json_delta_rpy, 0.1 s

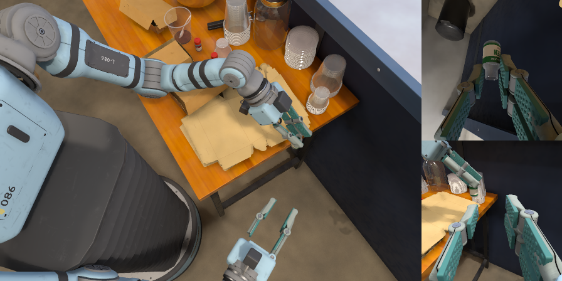R 529 71 192, 34 93 -14, 94 -35 0, 35. L 544 263 177, 68 -22 -70, 20 97 -11, 20. Camera 476 -54 860, -18 35 -92, 96 24 -10

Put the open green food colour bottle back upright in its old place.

{"left": {"position": {"x": -2.0, "y": 21.0, "z": -7.8}, "rotation": {"roll": 0.5, "pitch": -0.2, "yaw": 1.7}, "grip": 0.00}}
